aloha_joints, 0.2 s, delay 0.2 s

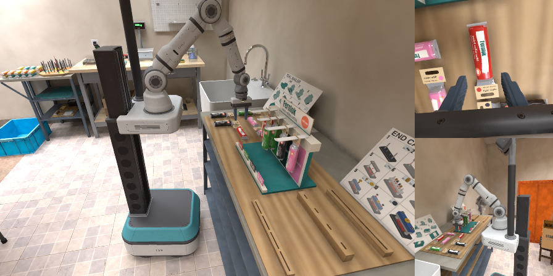R joints -12 38 119 -15 24 -72, 514 71 922, 3 -10 -99, -99 -14 -1, 51. Torso joints 606. Base. Camera 316 -1125 1491, 0 86 -51, 100 -1 -1
[-0.205, 0.660, 2.074, -0.262, 0.412, -1.263, 0.46, 0.606, 0.000, 0.000, 0.000]

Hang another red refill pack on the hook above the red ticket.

[-0.215, 0.685, 2.053, -0.254, 0.423, -1.279, 0.47, 0.606, 0.000, 0.000, 0.000]
